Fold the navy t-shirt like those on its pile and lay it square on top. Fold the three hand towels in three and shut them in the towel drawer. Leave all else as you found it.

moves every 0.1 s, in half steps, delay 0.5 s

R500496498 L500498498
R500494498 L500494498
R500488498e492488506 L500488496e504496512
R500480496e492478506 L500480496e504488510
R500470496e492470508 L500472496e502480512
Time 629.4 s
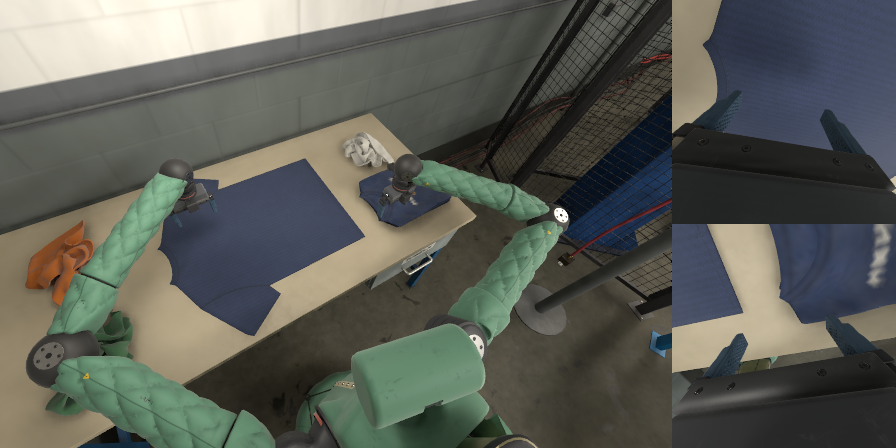C555 R573726426500600500584500555110e694691393 L400727406500600500584500555110e372686283

R500464496e492462508 L500464498e502472512
R500458498e492454508 L500458498e504464512
R500450498e492450506 L500450498e504458512
R500444496e490450508 L500444496e504458512
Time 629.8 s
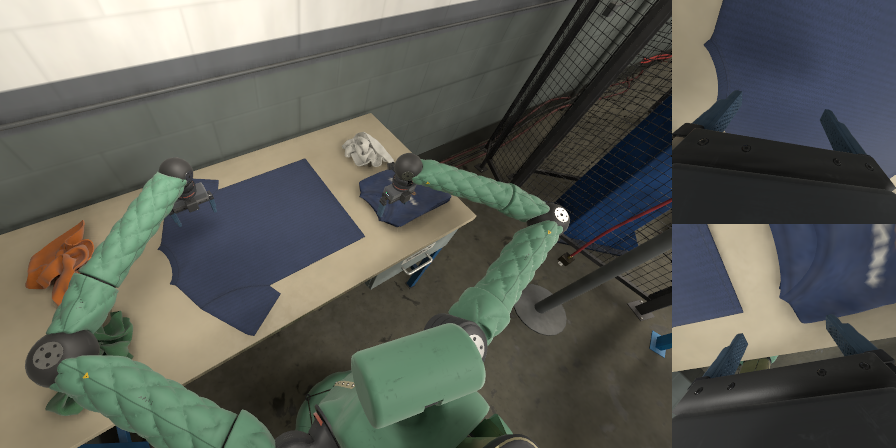C555 R573725426500600500584500555110e694691393 L400725406500600500584500555110e373685283

R498438496e490446508 L500438498e504454512
R498444498e490448508 L500444498e504456512
R500450498e492450508 L500452498e504460512
R500450498e492450506 L500452496e504460512
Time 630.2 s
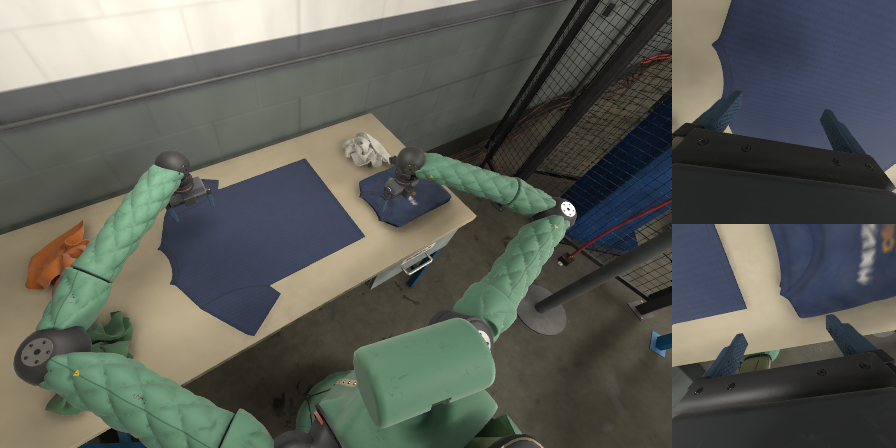C555 R573718426500600500584500555110e694683393 L400719406500600500584500555110e372678283

R500456496e492454506 L500456496e504464512
R500460496e492460508 L500460496e504468512
R500458496e492458508 L498460498e504466514
R498452498e490450508 L498452498e504460514
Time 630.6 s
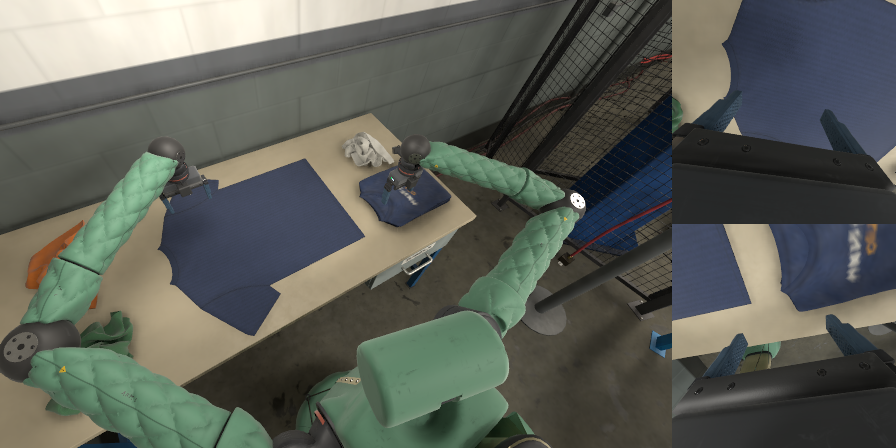C555 R573706426500600500584500555110e694673393 L400706406500600500584500555110e373667283

R500454498e492452508 L500454496e504462512
R500452496e492452508 L500454496e504462512
R500450496e492450508 L500452498e504460514
R498450496e490448508 L500450498e504458514
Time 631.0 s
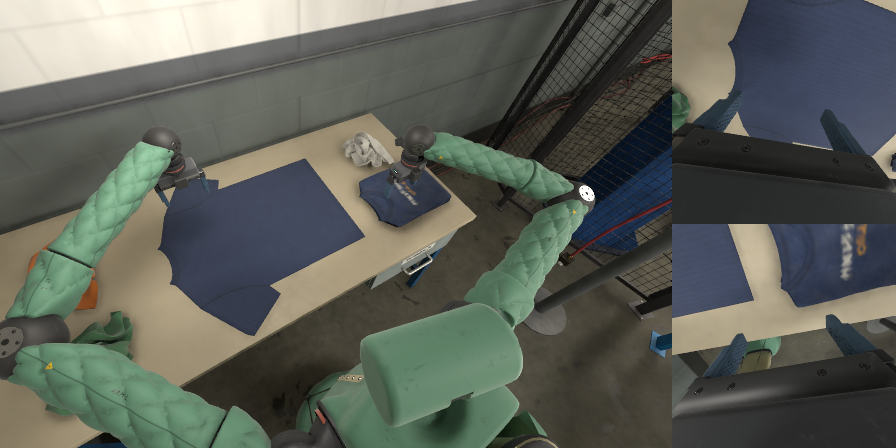C555 R573698426500600500584500555110e694664393 L400699406500600500584500555110e373659283

R500452498e490450508 L500452496e504460512
R500452498e492450508 L500452496e504460512
R500452496e492450508 L500452496e504460514
R500450496e490450508 L500450496e504458514
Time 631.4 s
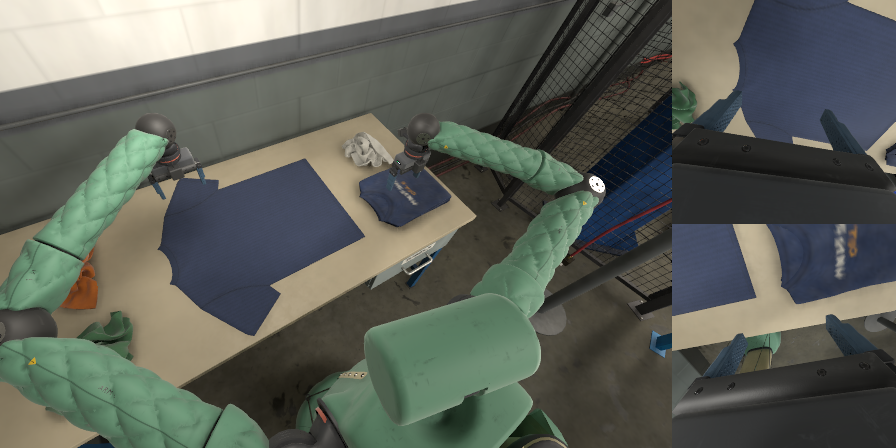C555 R573687426500600500584500555110e694655393 L400688406500600500584500555110e372649282

R500448496e490448508 L500450498e504458514
R500452496e490448508 L500452498e504460514
R498450496e490448508 L500450496e504458514
R498452498e490450508 L500452496e504460514
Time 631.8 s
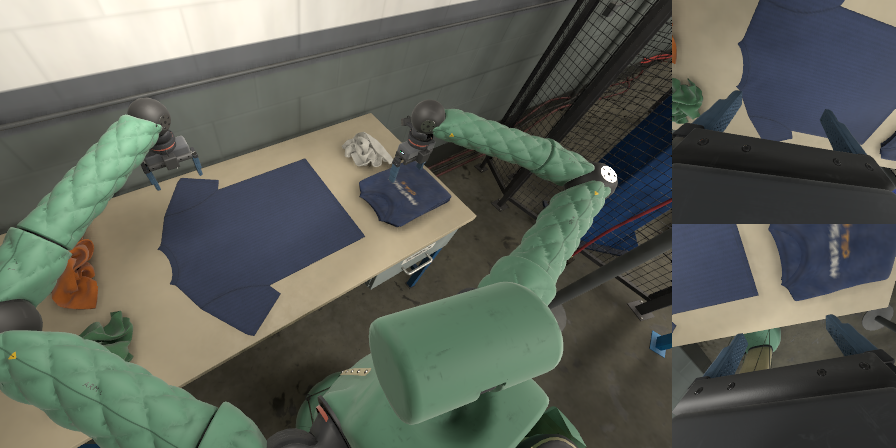C555 R573677426500600500584500555110e694645393 L400678406500600500584500555110e372639282

R500450498e490450508 L500452496e504460514
R500454496e492452508 L500456496e504462514
R500452496e490450508 L500454496e504460514
R500458496e490452508 L500458496e504462514
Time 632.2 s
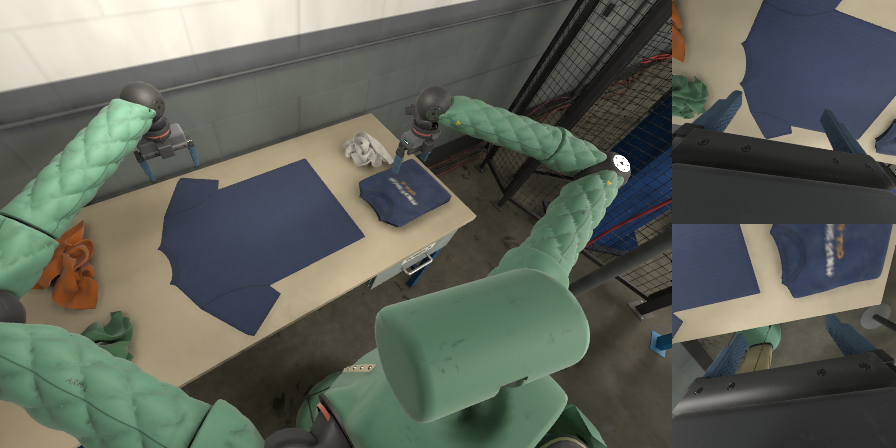C555 R573668426500600500584500555110e694635393 L400668406500600500584500555110e372629283

R500464496e492454508 L498464498e504466514
R500472496e490464508 L498474498e504478512
R500482496e490478508 L500482496e504490512
R498490496 Le507498516
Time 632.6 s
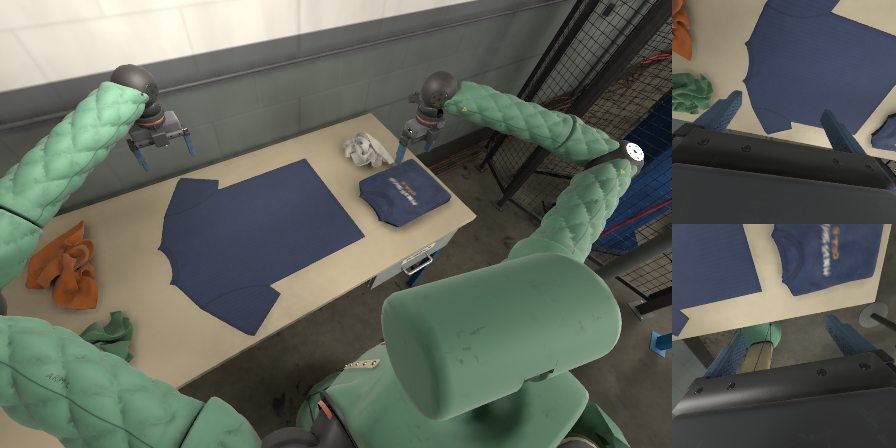C555 R573658426500600500584500555110e694625393 L400658406500600500584500555110e372620282

R498492498
hold
hold
hold
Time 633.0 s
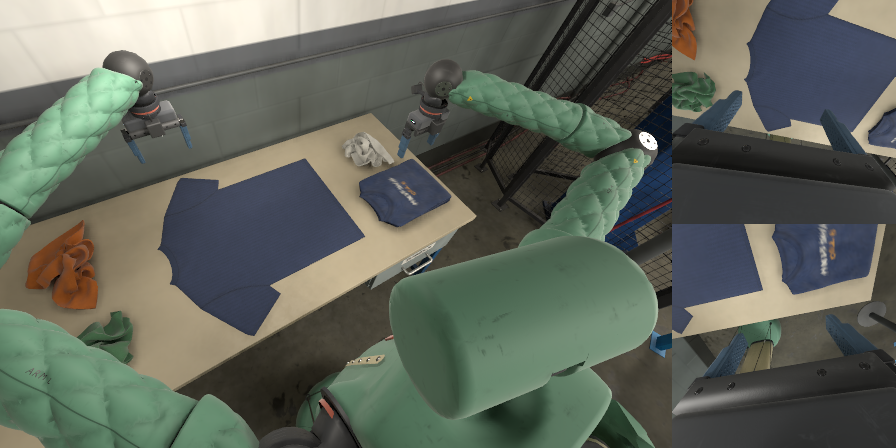C555 R573652426500600500584500555110e694617393 L400652406500600500584500555110e372612282

R498498494 L502498492
R496504494502500500497 L506502486500500500497
R492512492 L511508478
R488518490502500502494 L517514469500500500497
R484526487 L525520461
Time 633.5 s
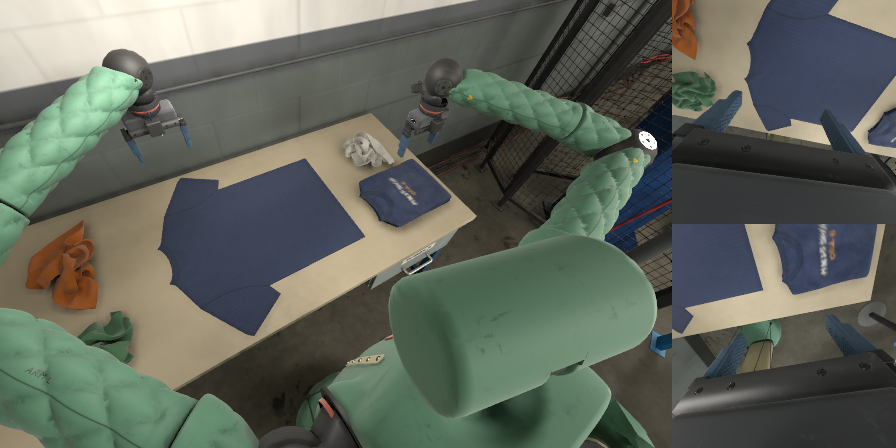C555 R573651426500600500584500555110e694617393 L400652406500600500584500555110e372611282

R481534485504500502495 L530524453500500500495
R477542485504500502500 L536532443
R473550483504500504495 L542540435500500498495e487520468
R471558483504500504500 L546546430e487520466
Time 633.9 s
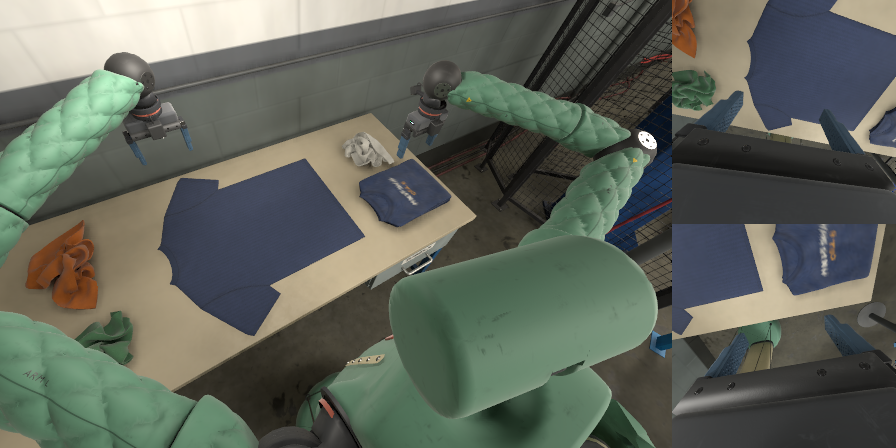C555 R573653426500600501584500555107e694617393 L402653404500600500584500555107e372611281

R473560483506500504495 L546548430500500500494e489522470
R473560483506500504500 L546552432e489526470
R473558483504500504495 L544552434500500498495
R473560485504500504500e471498525 L542554435500500498500
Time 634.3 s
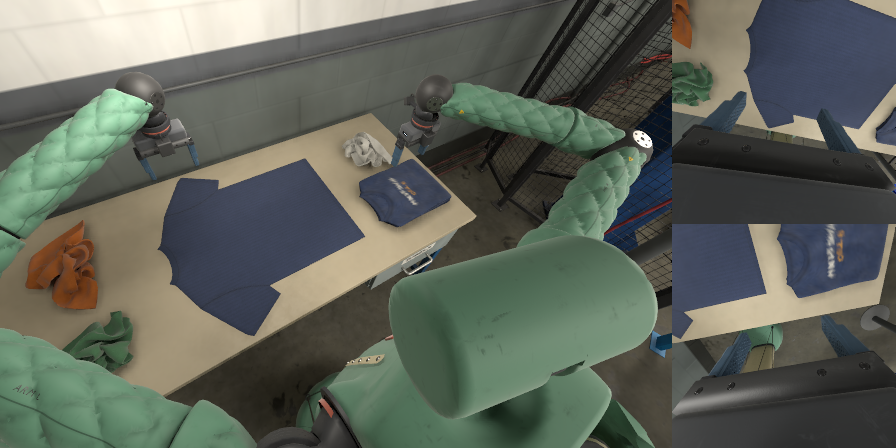C555 R569661423499600503584500555099e692618395 L408659394499600500584501555099e369615274

R475560485506500504495e473496523 L540554437500500500495
R477562485506500504500 L542558437
R477560485506500504495 L542560439500500498495
R477560485504500504500 L538556441
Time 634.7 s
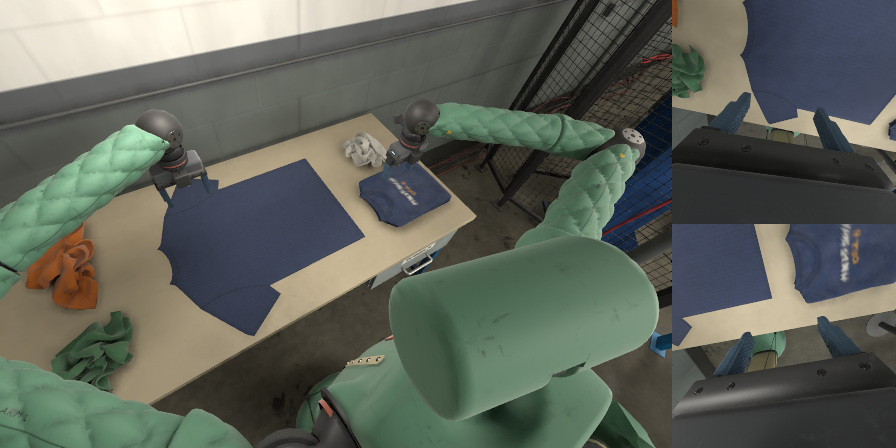C555 R563674420496600506584500555089e690619397 L418670380499600500584501555088e366618265

R479564485504500504495 L538562441500500500495e495526482
R482562487506500504500 L536562445
R482560489506500504495 L536562447500500500494
R482564489506500504500e465508527 L536566445
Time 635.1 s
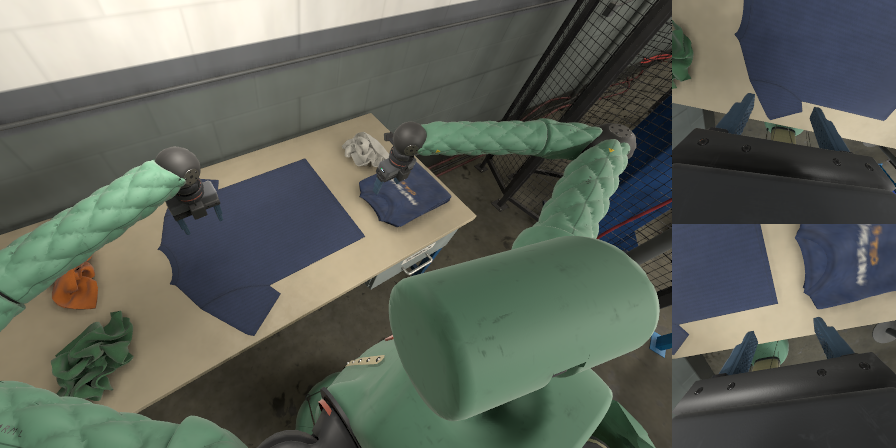C555 R557688418494599510584500555079e686619401 L427683367499600500584500555078e364624257

R482562489506500504495 L534566447500500498496
R484560489 L532564451502500500500e500534490
R486564488504500502495 L532566451502500502495e502532496
R488564490 L530570453504500502500e502534494
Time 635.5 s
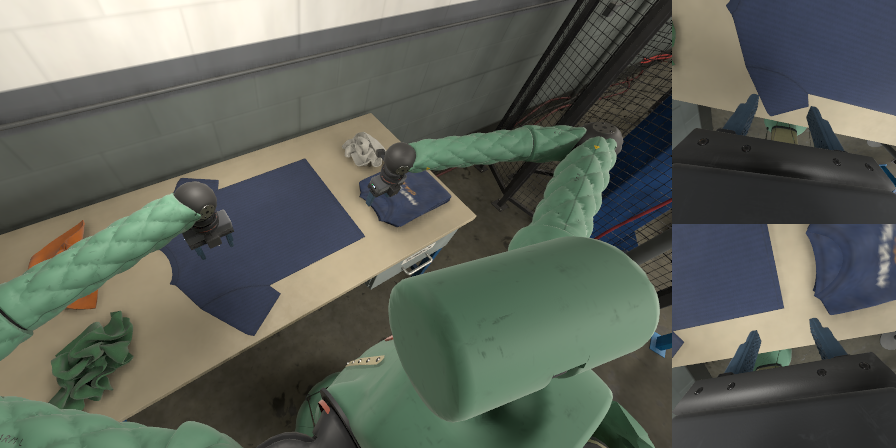C555 R553702415491599513584500555069e681621405 L435696355500600501584500555068e363630252

R488564490504500502496 L528574455506500504496
R488562492504500504500 L529574457508500504500
R488566492502500504495 L529578457508500504496
R490564492502500502500 L527576459506500504500
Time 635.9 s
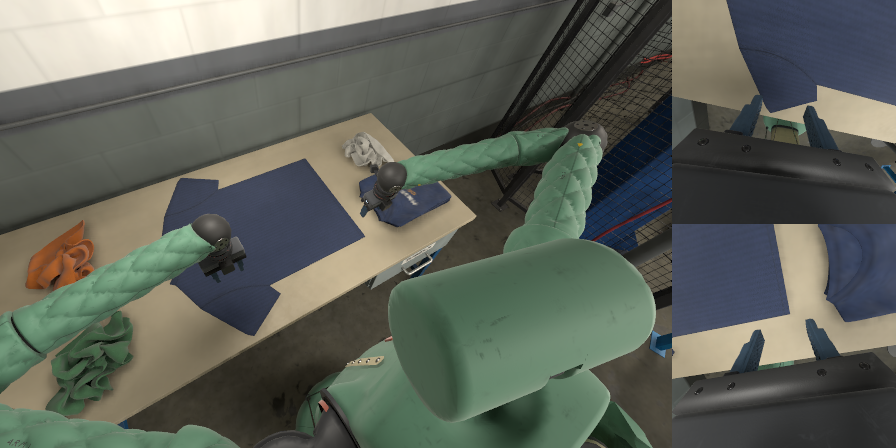C555 R549716413489598517584500555059e675624409 L443710344500600501584500555058e362638249

R492560492504500502497e474550515 L523572465506500504497e508542502
R494552494 L521566469506500504500e508538504
R496544494 L517556475506500504500e506536500
R494534496502498502500 L513546478e506530500
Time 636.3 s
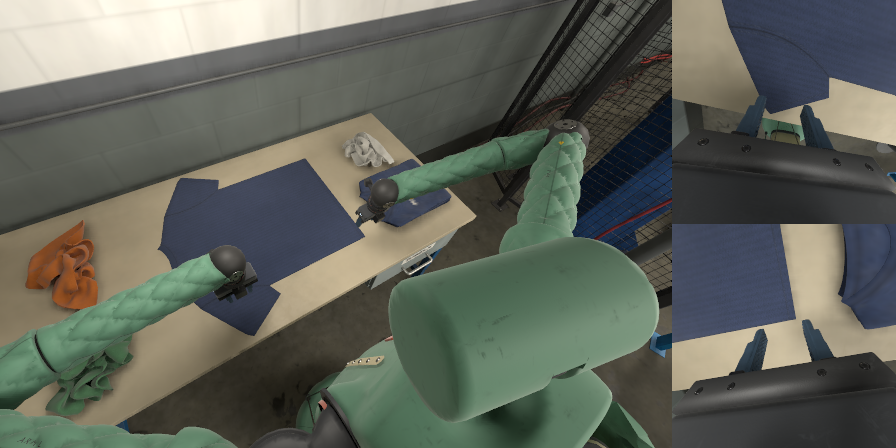C555 R546731412488597519584500555050e669628414 L449726335497600505584500555049e363646246

R496526496 L509536484504500502500
R498518496 L506524488
R500510498502500500497 L504512492502500502497
R500502498500500500497 L502504496
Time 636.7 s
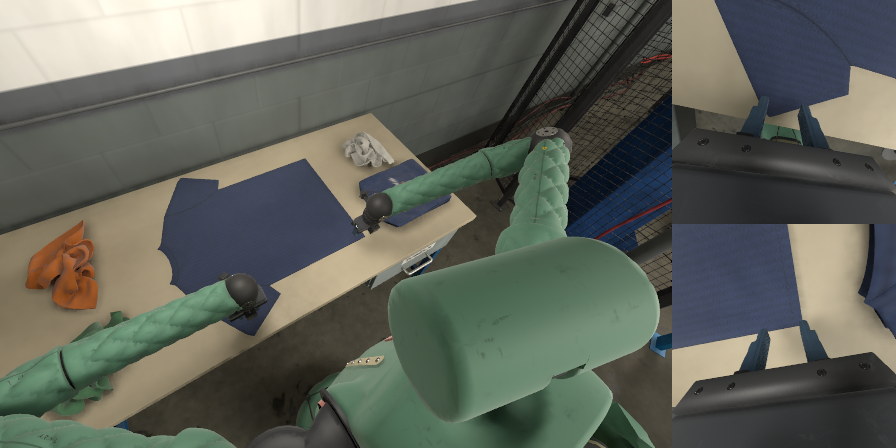C555 R545745411487597521584500554042e664636416 L454742328494599509583500555042e364656245

hold
L500498498
hold
hold
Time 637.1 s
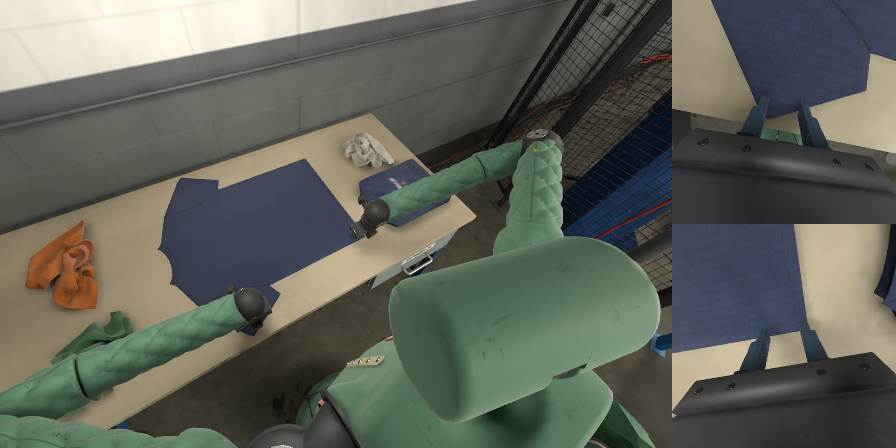C555 R544751411486597522583500555042e662639418 L456751325493599512583500555042e365661245

hold
hold
hold
R500496494 L500496496
R500494494
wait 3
R500504502 L498504498
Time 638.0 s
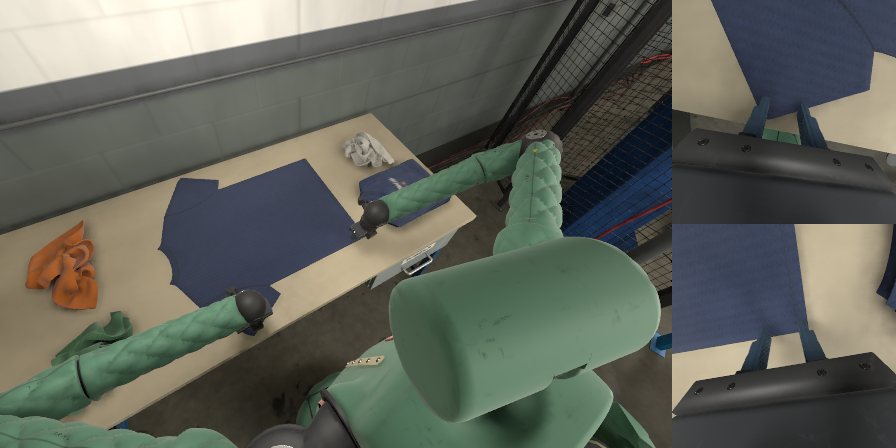C555 R544752411486597521583500555039e661640418 L457752325492599512583500555039e365662245

R498510504 L494512500
R496514506 L494516500
R496512506 L494514500
R498506504 L496508500
hold
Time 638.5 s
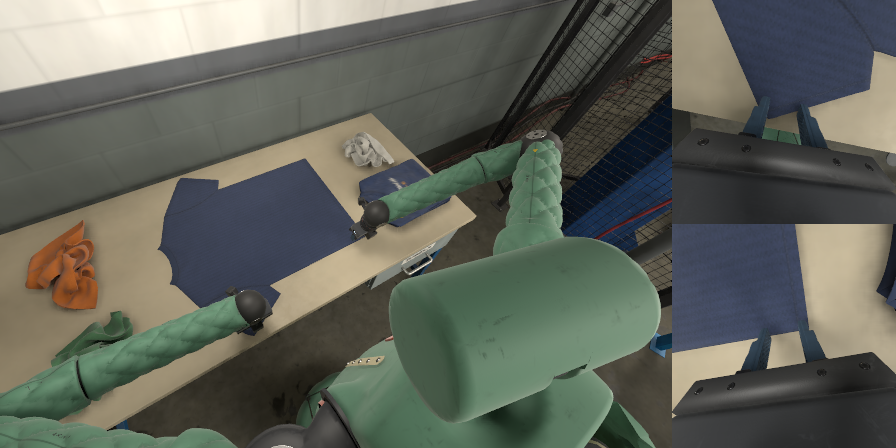C555 R544751410486597521583500555039e662640418 L457751324492599512583500555039e365662245

hold
hold
R500500498 L500500498
R500502498 L500502498
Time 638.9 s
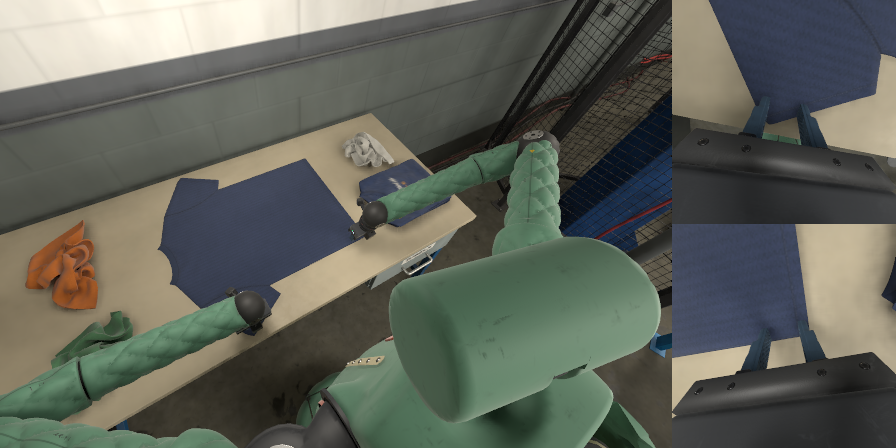C555 R543755412486597521583500555039e660641418 L455755325492599512583500555039e365663244

R500502498 L500504498
R500502496502500500496 L500504498500500500495
R500502496 L500504496
R500504498 L500504496
R500504498
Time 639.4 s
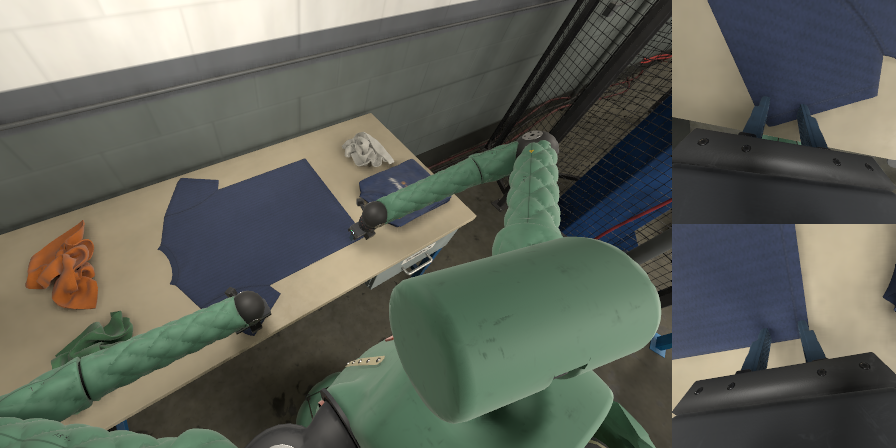C555 R543755412486597521583500555039e660641418 L455755325492599512583500555039e365663244

R500504498500500500494 L500504498500500500495
R500502498
R502502498498500500495 L500502498500500500495
hold
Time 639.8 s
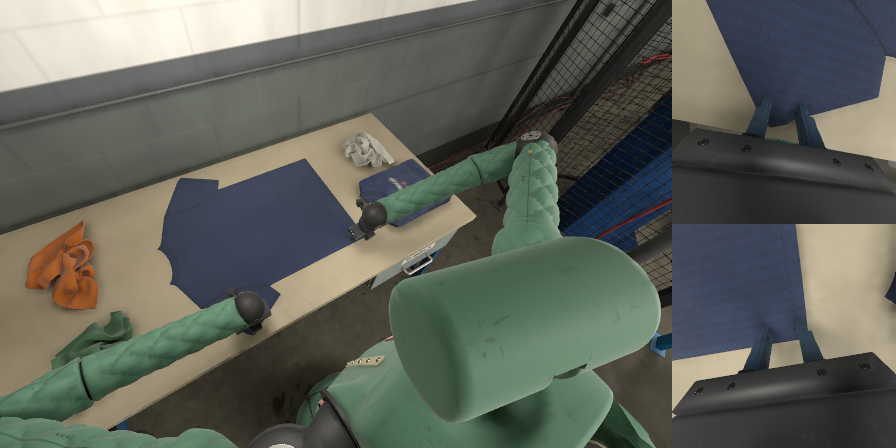C555 R543756412486596522583500555035e660642419 L455756325492599512583500555034e366664244

R500504498500500500495 L500502498500500500495
hold
R500502498500500500494 L500502498500500500494
hold
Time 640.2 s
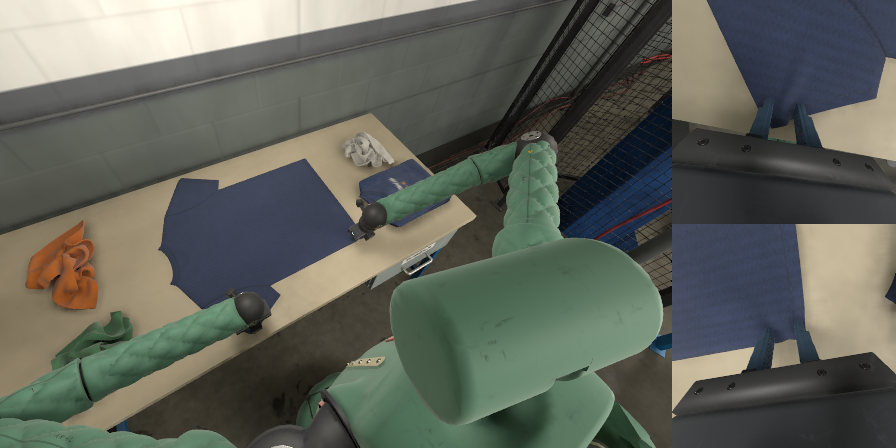C555 R543756412486596522583500555025e659642419 L455756325492599512583500555025e366664244

R502502498500500500496 L498502496500500500496
hold
R500502498500500500497 L500502498500500502497
L500502498
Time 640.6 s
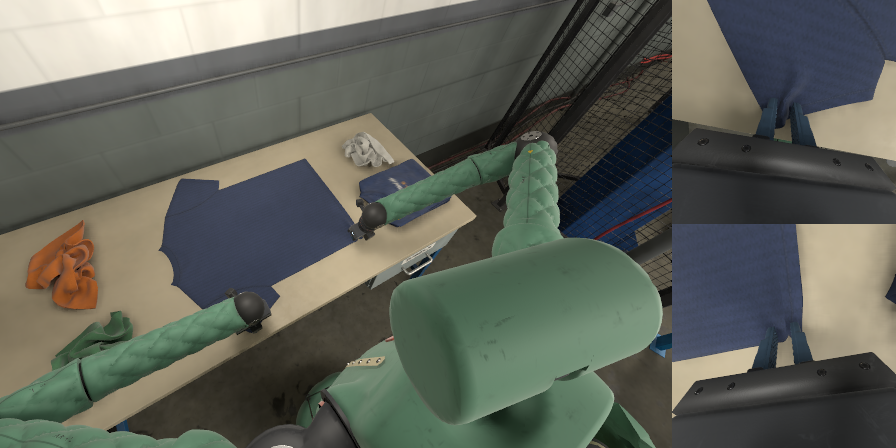C555 R543756412486597522583500555020e659642419 L455756325493599512583499555020e366664244

R500502496500500500495 L500502498500500500495
hold
hold
R502504498
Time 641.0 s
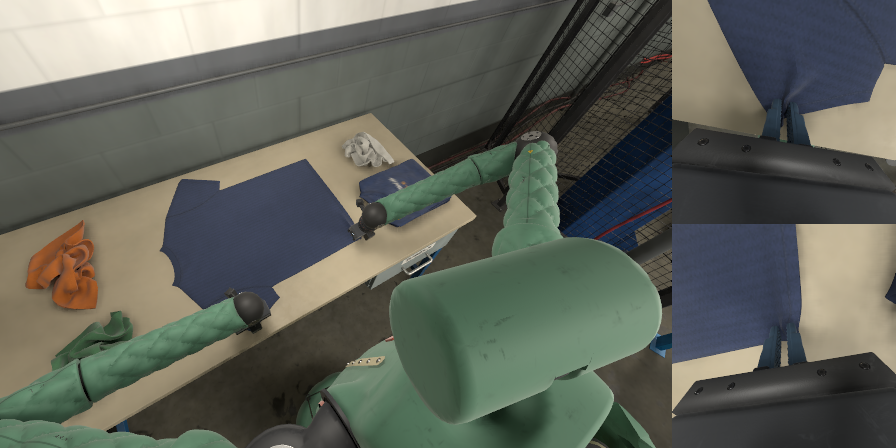C555 R543756412486597522583500555005e659642419 L455756325493599512584499555005e366664243

hold
hold
R500502498 L500500498498500500500
R500500498498500498500 L500494498
R500494498496500498500 L498484498498500500500
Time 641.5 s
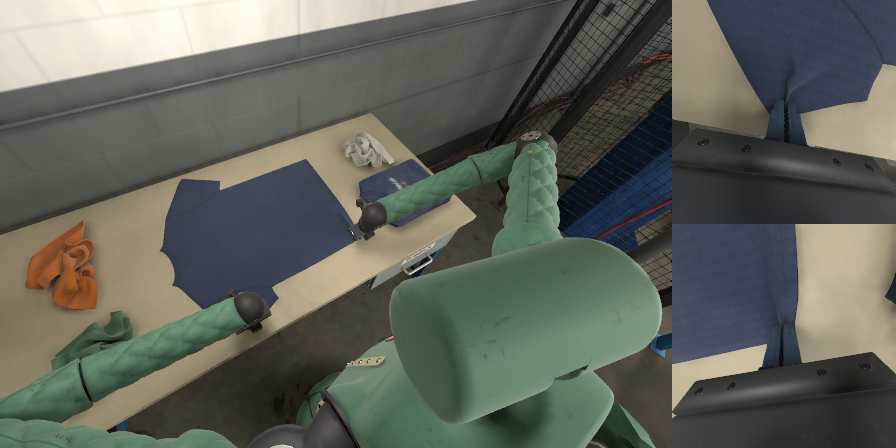C555 R543756412486597522584499555002e659642419 L455756325493599512584499555003e366664244

R500490498494500496500 L498474498496500498500
R500482500492500496500 L498464502494500496500
R498478500492500494500 L496456506492500494500
R496474502490500492500 L492446510490500494500
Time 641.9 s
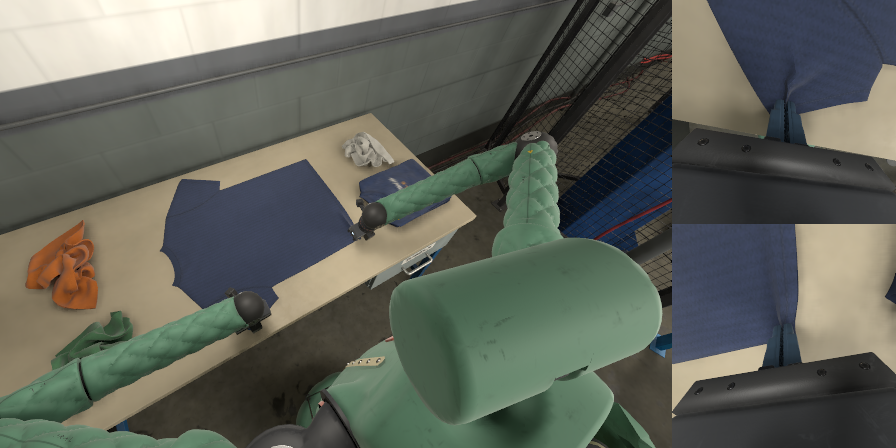C555 R543756412486597522584500555002e659642419 L455756325493599512584499555003e366664244

R494472504488500490500 L488442514490500492500e494460514
R492468510486500490500 L485436523490500492500
R490466512484500491500 L481434531488500492500
R488468514484500489500 L477438537488500492500
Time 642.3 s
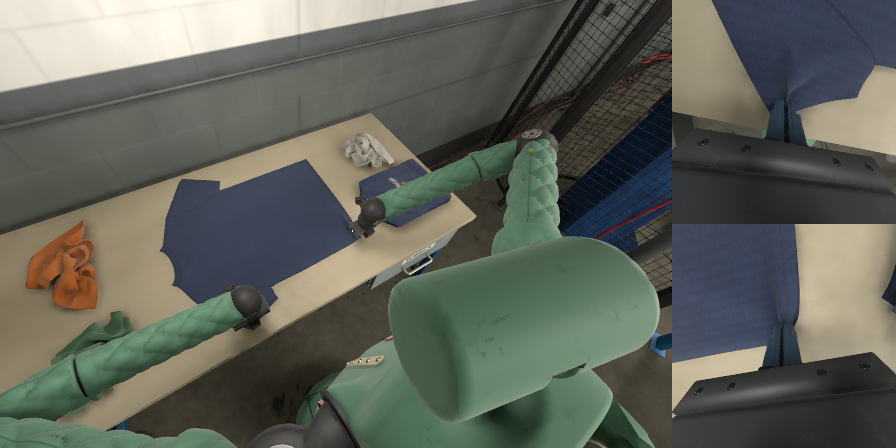C555 R543754412488598517584500555002e659640419 L455750326495600508584500555003e365661244

R487470518486500488500 L471442543488500492500
R485472521486500488500 L468444549488500492500
R483472521486500490500 L466448553488500492500e503472540
R483476523486500490500e455486518 L464454559488502492500e503474544
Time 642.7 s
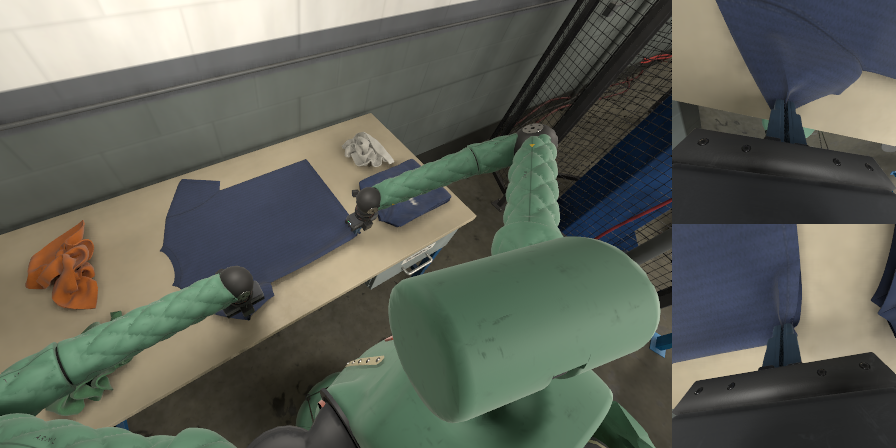C555 R541748414495600507583500555002e657637420 L452738330500600501583500555003e364653246

R483480525484500489500 L462458563488502492500e506480548
R481480527484500489500 L458466565488500492500e508486550
R481484527486500490500 L458474567488500492500
R479486529486500490500 L456478570488500492500
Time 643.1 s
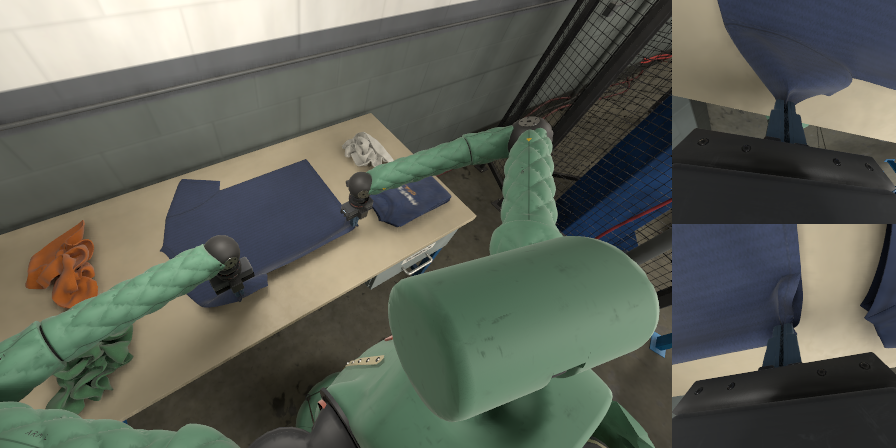C555 R538742419503600496584500555002e652633423 L446726340506599491583500555003e363647250

R479492529486500488500 L456486570490500492500
R477494529486500488500 L454494572490500492500
R479496529486500490500 L456502570488500492500e523506573
R481498529486500490500 L456506570488500492500
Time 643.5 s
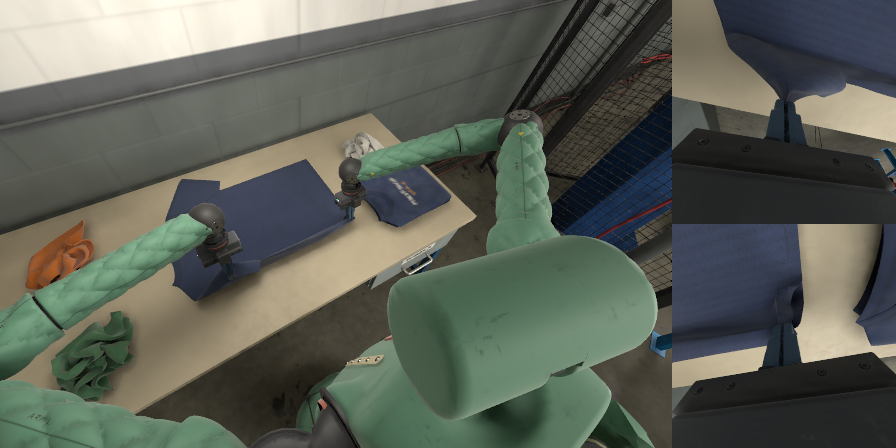C555 R534738424510598484584500555002e644630426 L437718355512598482584500554003e364641258

R481500527486500490500 L456508570490500494500
R481504527486500488500 L458518565488500494500
R481508525486500488500e430520512 L462526563488500492500
R481512523486500490500e428522512 L464532559490500492500
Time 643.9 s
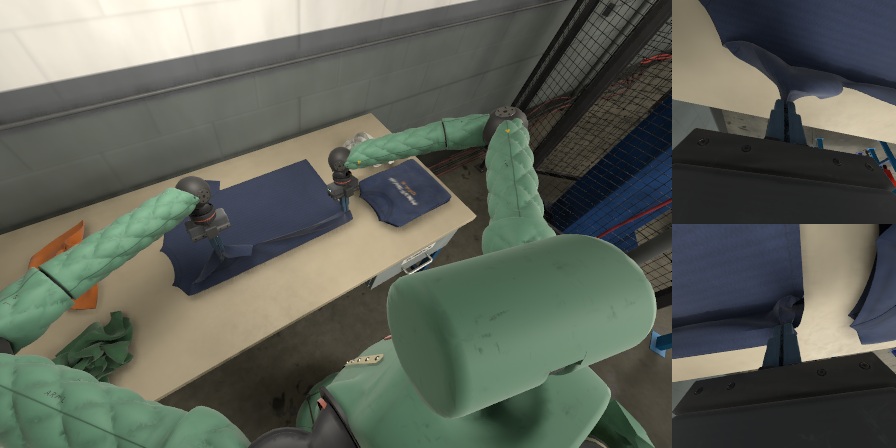C555 R530737431518595473584500555002e635631429 L428716370518595473584500554003e367642269

R483514523486500490500e428526510 L464538555490500494500e543532579
R485518519486500490500e428536508 L468548547488500494500
R487514518486500490500 L472542545490500492500
R490522514486500488500 L475556539490502492500
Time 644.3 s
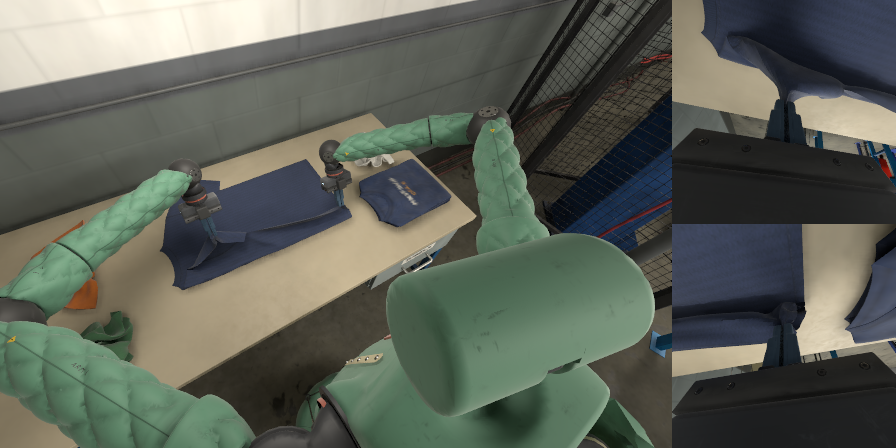C555 R526738438525589463584500555002e625633431 L419720385523590464584500555003e372644283

R488522512486500488500 L477558533490502494500
R490522508486500490500 L483558525490500494500
R494522506488500492500 L489556516490500494500
R496520502490500492500 L492550510492500494500
